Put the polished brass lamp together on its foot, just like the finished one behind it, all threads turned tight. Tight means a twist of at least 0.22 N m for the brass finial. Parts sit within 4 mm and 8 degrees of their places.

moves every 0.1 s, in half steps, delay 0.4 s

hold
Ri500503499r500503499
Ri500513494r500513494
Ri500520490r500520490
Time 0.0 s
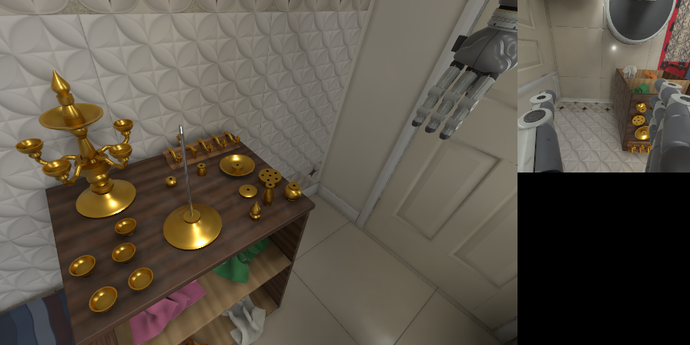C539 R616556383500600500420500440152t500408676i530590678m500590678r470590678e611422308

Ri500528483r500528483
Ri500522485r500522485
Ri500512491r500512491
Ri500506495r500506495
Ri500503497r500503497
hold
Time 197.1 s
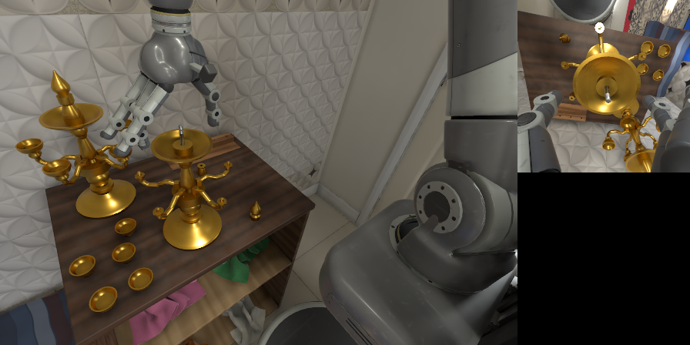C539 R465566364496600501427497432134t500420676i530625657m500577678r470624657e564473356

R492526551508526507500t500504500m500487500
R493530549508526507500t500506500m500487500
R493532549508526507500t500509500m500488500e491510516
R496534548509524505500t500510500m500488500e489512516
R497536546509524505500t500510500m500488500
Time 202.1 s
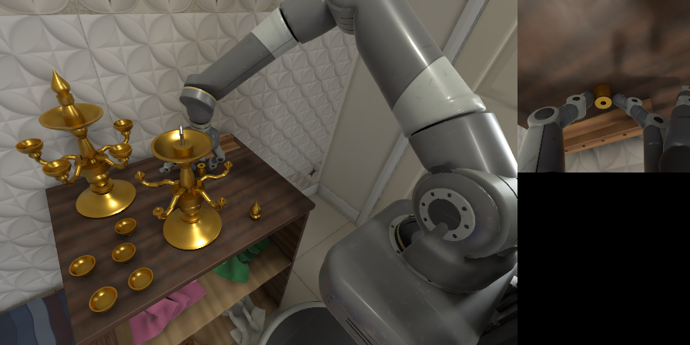C539 R462633416491598520401495484030t500472675i530621660m500525678r470625657e545506384

Rt500502499i500503497m500497499r500499501
Rt500507498i500500499m500491497r500494505
Rt500512496i500496503m500485494r500493506
Ri500494505m500485494r500492506
Rt500511497i500495504m500484494r500492506
Ri500496503r500492506
Ri500496502r500492505
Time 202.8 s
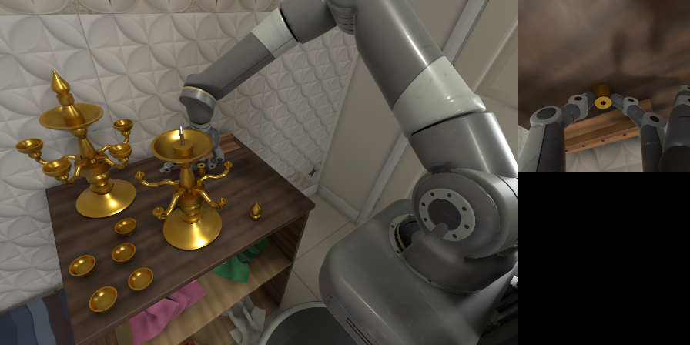C539 R462633416491598520401495484022t500475675i530620662m500520678r470623658e545506384

Ri500497502r500492505
Ri500498501r500492505
Ri500495503r500492505
Ri500495503r500492505
Ri500495503r500493504
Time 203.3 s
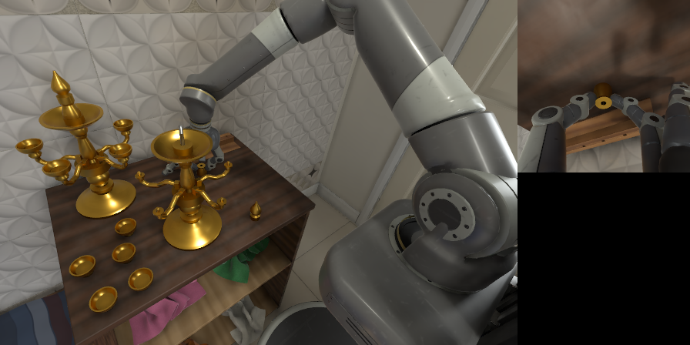C539 R462633416492598519401495484020t500477675i530610669m500520677r470611668e545506384

hold
hold
R500470500
R501438498
R504410493e528454479
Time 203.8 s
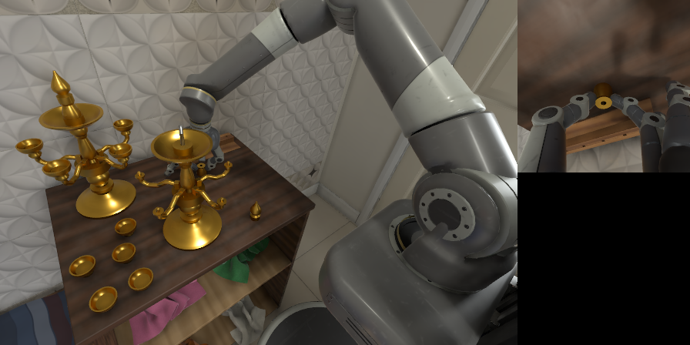C539 R462633416492598520401495484020t500477675i530604672m500520677r470599675e545506384

R508396486e533448473
R510392483e536444465
R512392475e534444459
R513396464e532444456
R514398458e530444450
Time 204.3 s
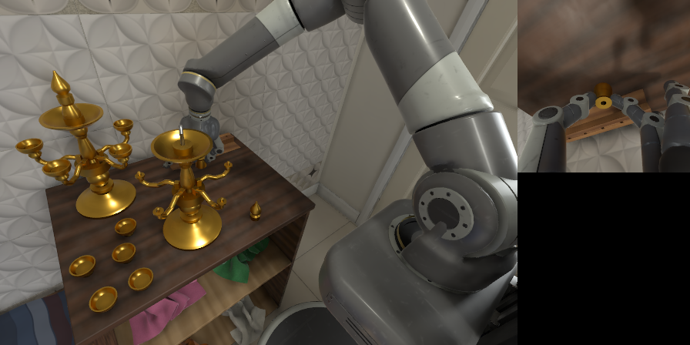C539 R463622415491598520401494484020t500477675i530603673m500520677r470597676e548499381

R514404450499502497500e528448447
R512406445499504497500
R510410437500506500500
R507414430500508500500
R504418427498510499500
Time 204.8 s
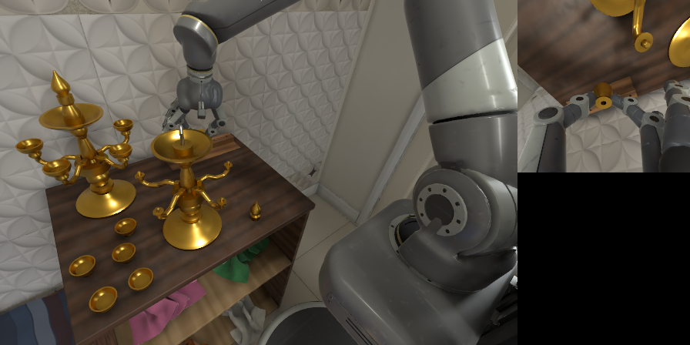C539 R466593407491598520401494484020t500477675i530603673m500520677r470597676e558483369

R500422422498512499500
R497426418499512497500
R493430414499510497500e503478445
R491438410498508499500e506482448
R492448411e506484448
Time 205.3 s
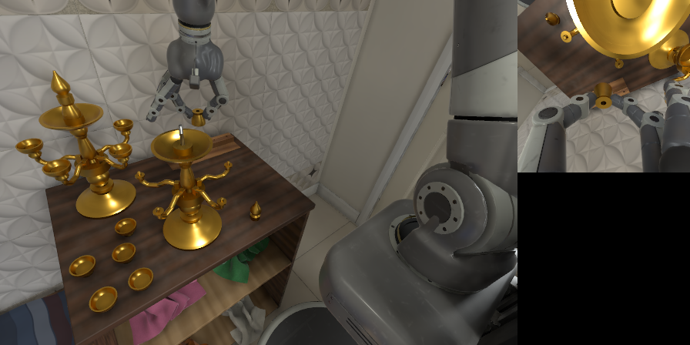C539 R468569390492598521401494490020t500477675i530603673m500520677r470597676e564470351

R495470424e502488460
R496494445e499494477
R499504474e499498493
R500500491
hold
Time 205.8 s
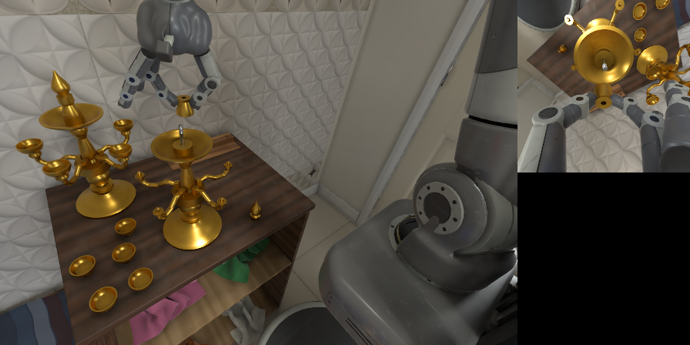C539 R467552366494598521400494498020t500477675i530603673m500520677r470597676e566464334

hold
R500510500
R500520500501500498500
R500520500
R500514500
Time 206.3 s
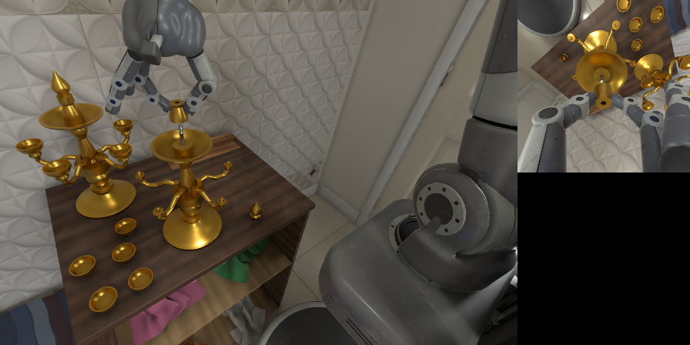C539 R466551359495598521400495498020t500477675i530603673m500520677r470597676e566463331

R501508498
hold
hold
hold
R500514500
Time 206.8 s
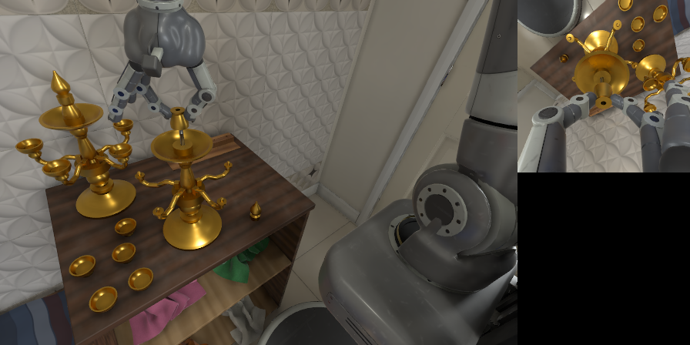C539 R466555359495598521400496498020t500477675i530603673m500520677r470597676e565463333

R500530500
R500536500
R500534500
R500528500
R500520500
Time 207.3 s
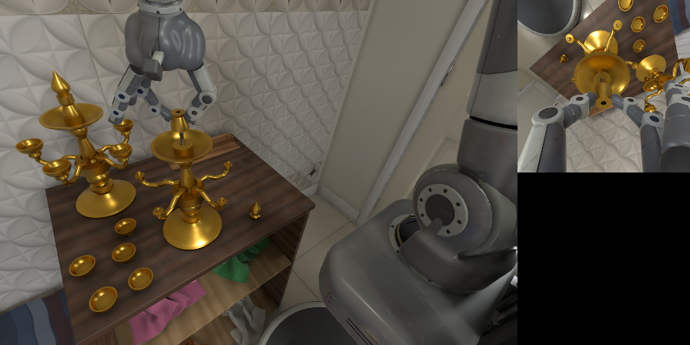C539 R466557359495598521400496498020t500477675i530603673m500520677r470597676e564464333

hold
R501502498
hold
R500500500
Rt500508497i500499500m500488496
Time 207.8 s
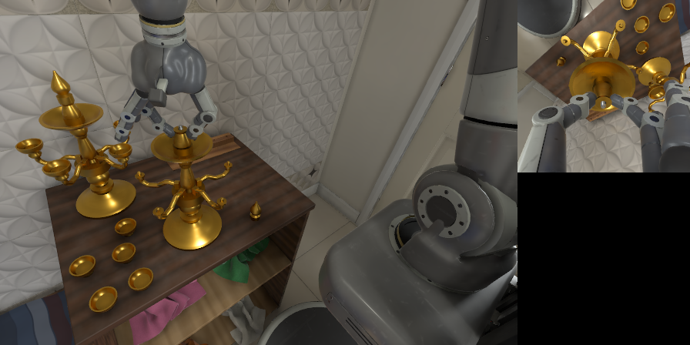C539 R466565359495598521400496498019t500477675i530603673m500520677r470597676e562465337

Rt500503499m500496499
Rt500499500i500501500m500501500
Rt500498500m500502500
Rt500497500m500503500
Rt500496500m500504500
Rt500492500i500505496m500508500r500513492
Rt500494500i500514490r500517490
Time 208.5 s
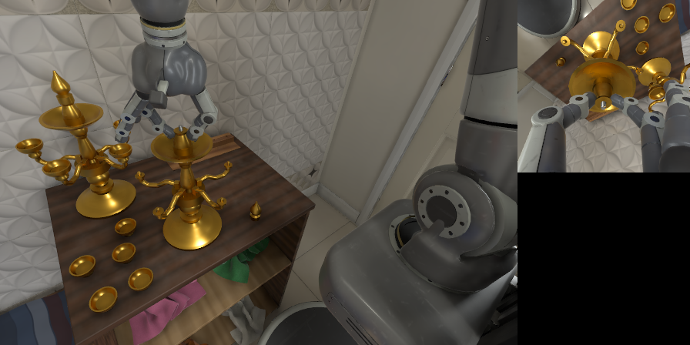C539 R466566359495598521400496498022t500476676i530604673m500521678r470597676e562465337

Ri500513491r500516490
Ri500512491r500515489
Ri500509492r500512491
Ri500505496r500509493
Ri500509492
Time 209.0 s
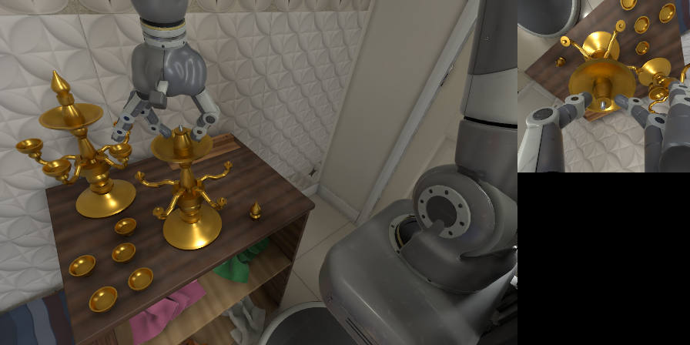C539 R466566359495598521400496498037t500468676i530611668m500529678r470610668e562465337

Ri500508493
R501496498500498500500t500497500i500505496m500503500
R506472494500490500500r500501499
R513450489498480499500r500501499
R528454486497474498500
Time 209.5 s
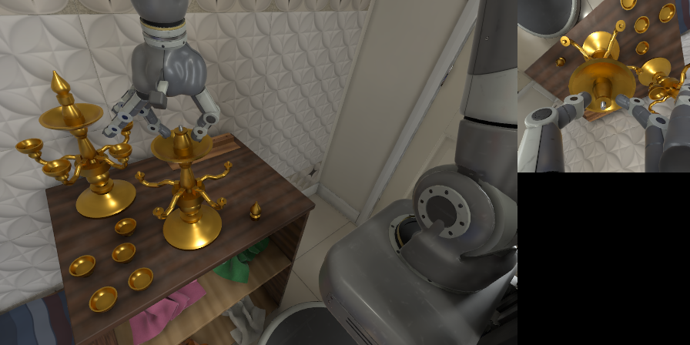C539 R466566359495598521400496498039t500468676i530622660m500530678r470624657e562465337

R542474491497472498500e532480406
R547486494497472498500
R551496492497470498500r500502498e511492373
R562522496495460497500e512500397
R572542502493450496500e519502433
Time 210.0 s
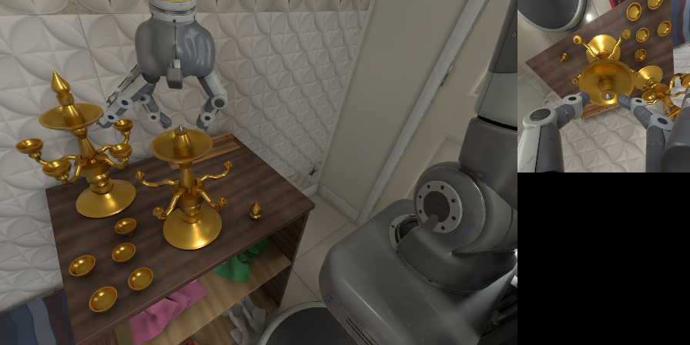C539 R470557356493598519402496482045t500465676i530625657m500533678r470623658e568462328

R573556509494446494500
R567566515495442493500
R559574521495440493500
R551576528497440494500
R544578532498440492500
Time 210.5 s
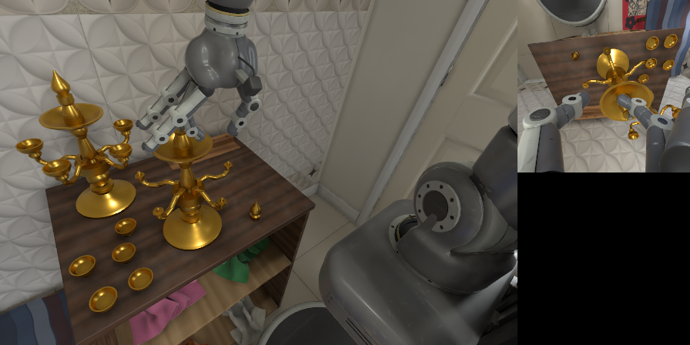C539 R487562355489599511415496447045t500465676i530625657m500533678r470623659e572460299

R540580536499440490500
R534586537500440491500
R531592535501442494500
R526600528501444494500
R517602523504448493500
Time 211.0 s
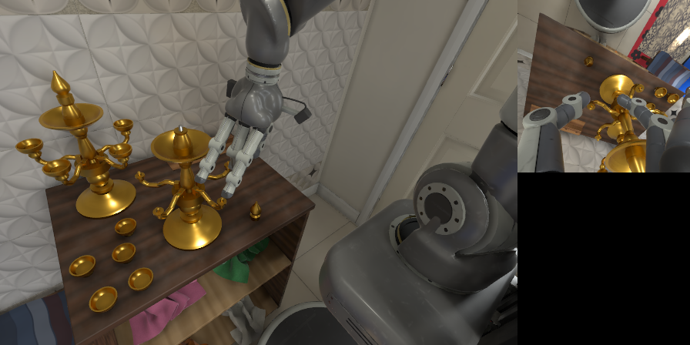C539 R501583362492600501458498409045t500465676i530625657m500533678r470623659e573460309

R510588515503460495500
R504566505502472497500
R502536501503486499500
hold
hold
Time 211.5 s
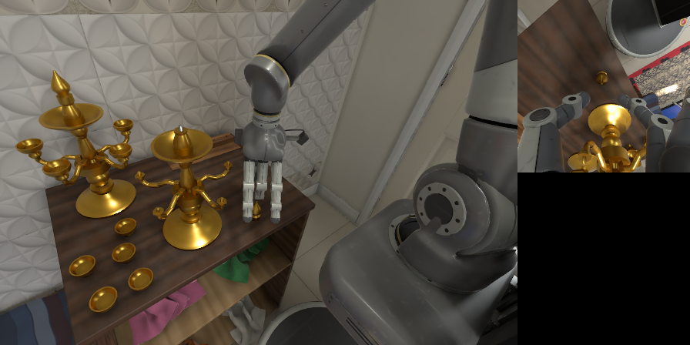C539 R508610370499600499510499401045t500465676i530625657m500533678r470623659e567465338

hold
R497522501
R499544502
R499554502
R500552500
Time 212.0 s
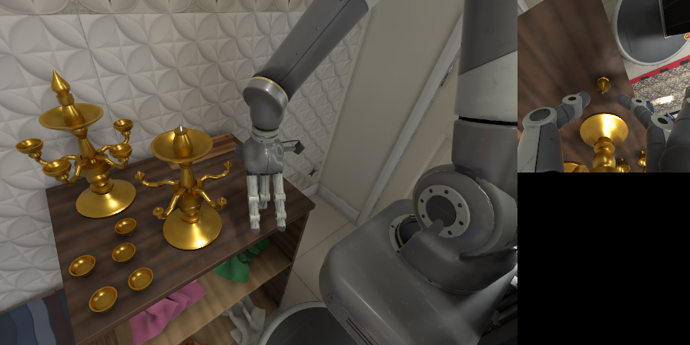C539 R509617370500600500519500402045t500465676i530625657m500533678r470623659e563469347

R501542498
R501528498
R500514500
hold
hold
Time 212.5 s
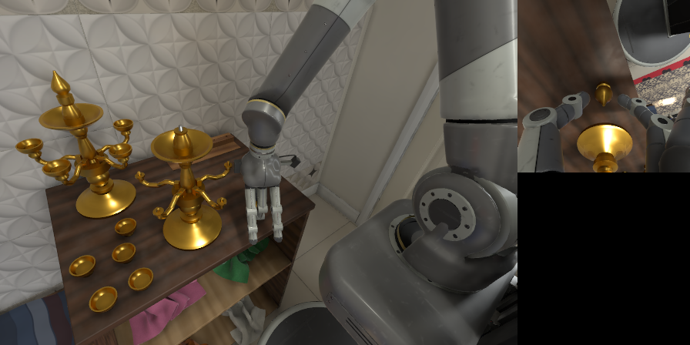C539 R509629370500600500519499402045t500465676i530625657m500533678r470623659e557474354

Rt500504500m500496500r500502498
Rt500505500
Rm500496500
Rt500505500m500496500
Rt500505500m500496500
Rt500505500m500496500
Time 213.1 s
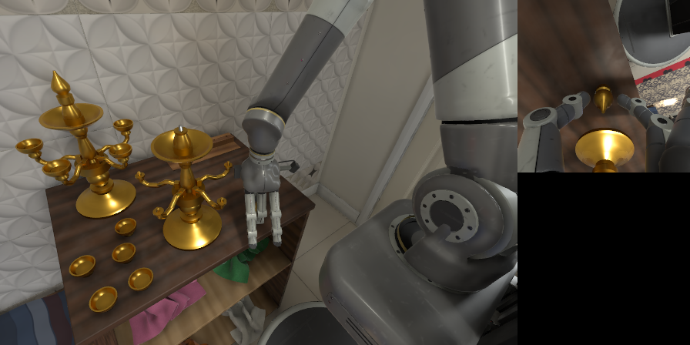C539 R509631370500600500519500402042t500466676i530625657m500531678r470622659e554476356

Rt500499500m500496500
Rt500501500m500499500
Rt500506498i500497503m500492497r500501499
Rt500512496i500493506m500484494r500497502
Rt500515495i500493506m500479492r500493505
Ri500492506m500480493r500492506
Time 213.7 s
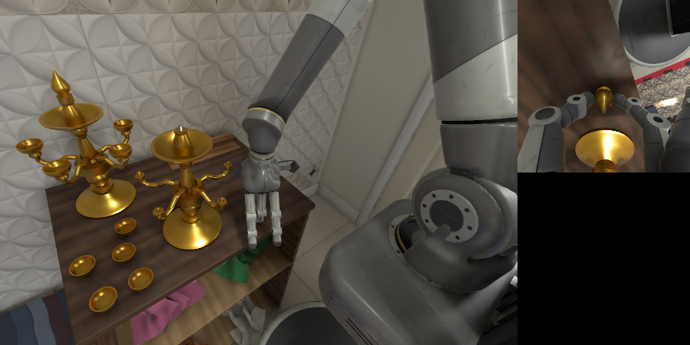C539 R509631371500600500519500402031t500471676i530625657m500526678r470622660e554476356

Ri500492506r500495504
Ri500492506m500480493r500498501
Ri500492505
Ri500492505
Ri500492505r500502498
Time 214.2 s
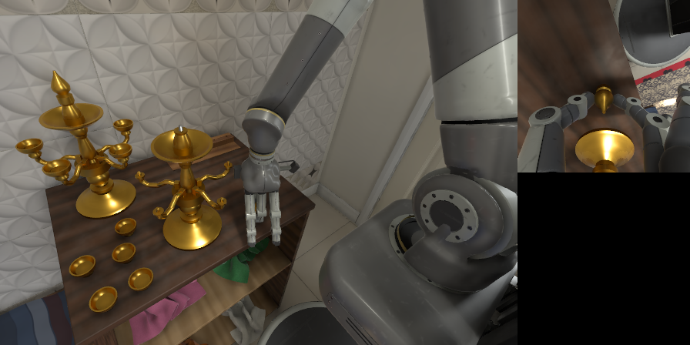C539 R509632370500600500519500402028t500473675i530616664m500524677r470610669e554476357

Ri500492505
hold
hold
R498468499
R496434500
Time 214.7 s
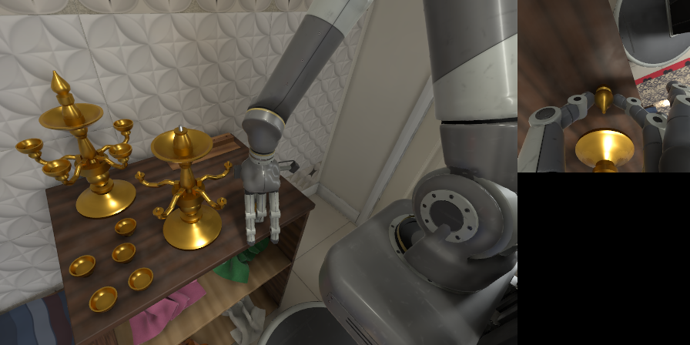C539 R509632371500600500519500402028t500473675i530604672m500524677r470603674e554476357

R494406499
R488392498
R481388494
R477390492498498499500
R470390492498494499500
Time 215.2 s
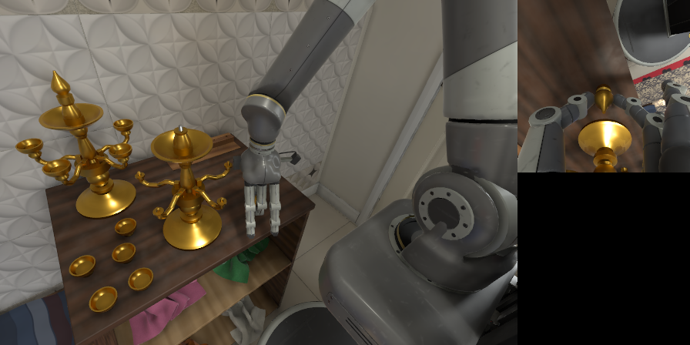C539 R508622370500600500519500402028t500473675i530600675m500524677r470602674e558472352

R465390492498486499500
R461392492498478499500
R456396489498474499500
R450398488498482499500
R445400488498492499500
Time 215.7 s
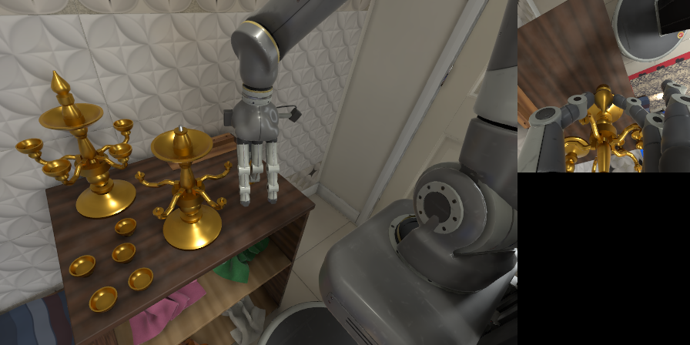C539 R502592369500600500522500403028t500473675i530600675m500524677r470602674e569462331

R439406486
R432412483
R420424478
R414440477500500500500
R425472479
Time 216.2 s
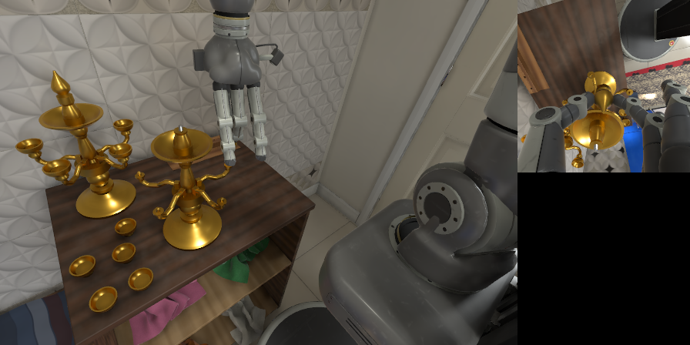C539 R489564366500600500537500407028t500473675i530600675m500524677r470602674e570461321

R444496482
R472504489
hold
hold
hold
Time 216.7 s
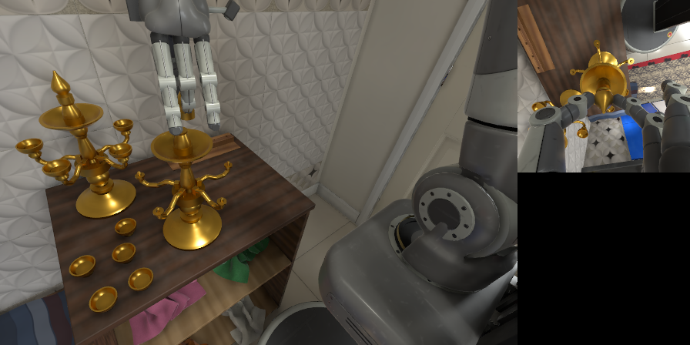C539 R468549360501600500537499407028t500473675i530600675m500524677r470602674e563464332

R499508502
R499516502
R502518501
R502514501
R500510500
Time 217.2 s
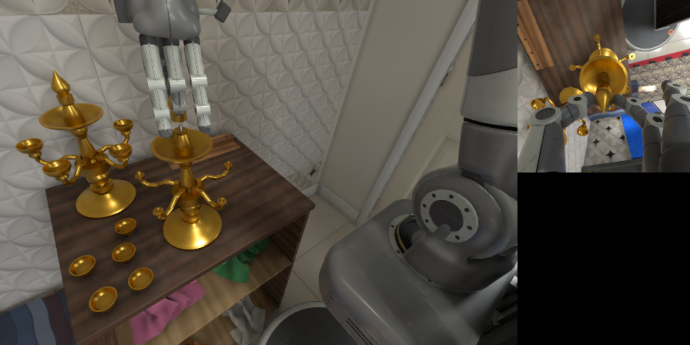C539 R466550359500600500537500407028t500473675i530600675m500524677r470602674e560465335

R500510500
hold
hold
hold
R500500500500512500500t500512496m500482494
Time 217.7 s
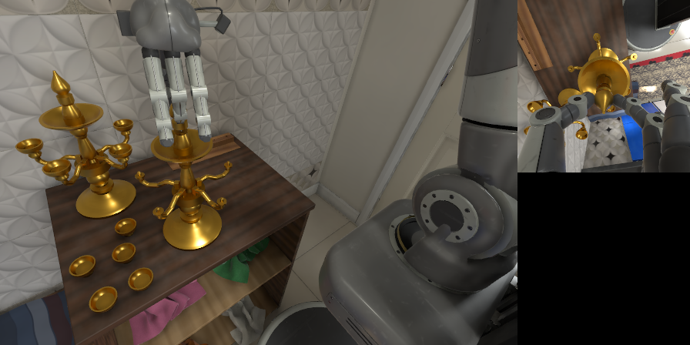C539 R466554359500600499537499407028t500473675i530600675m500524677r470602674e560465336

R500500500502528501500t500511497m500483495
R500500500502556501500t500510497m500484495
R500500500500584500500m500485495
R500500500500596500500t500510497
R500500500500598500500t500509497
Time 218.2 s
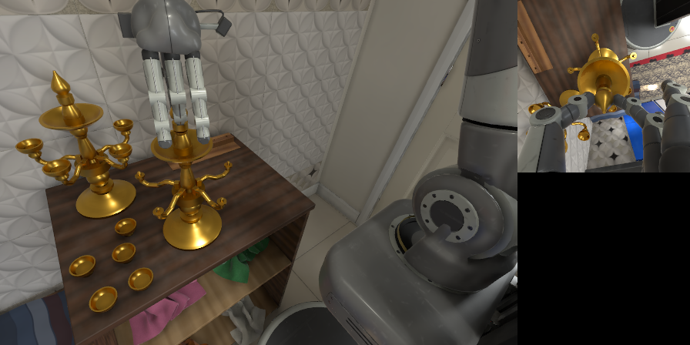C539 R466554359500600499531499405027t500474675i530600675m500525677r470602674e560465336

R500500500500598500500m500486496
R500500500500598500500
R500500500500598500500
R500500500500600500500m500487496
R500500500500600500500
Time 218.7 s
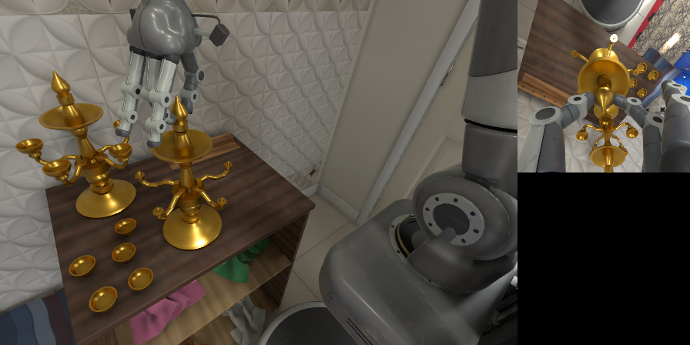C539 R466554359500600500452500412028t500473675i530600675m500524677r470602674e559465333

R500500500500598500500
R500498500500598500500
R498498499500598500500
R498500499500598500500
R498500499500598500500
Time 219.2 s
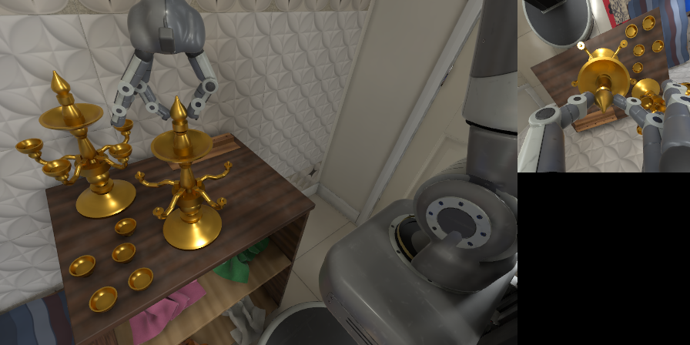C539 R466554360500600500401500488028t500473675i530600675m500524677r470602674e558464330

R498498499500598500500
R498498499500598500500
R498500499500598500500
R498498499500598500500e500500500
R498498499500598500500
